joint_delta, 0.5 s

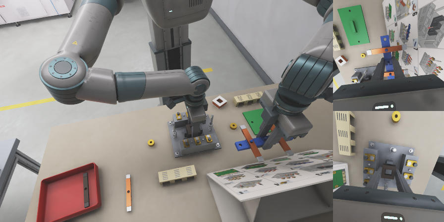R joints 78 34 -105 117 -110 76 7, 487 -128 50, 0 0 -100, -99 17 0, 48. L joints 85 14 -92 77 -95 85 -36, 676 21 158, 0 0 -100, 98 -17 0, 26. Torso joints 827. Base. Camera 851 -314 676, -61 15 -78, 34 94 -9

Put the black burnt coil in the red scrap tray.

R537509525532545531508488 L501501501502500501501489 B500500500
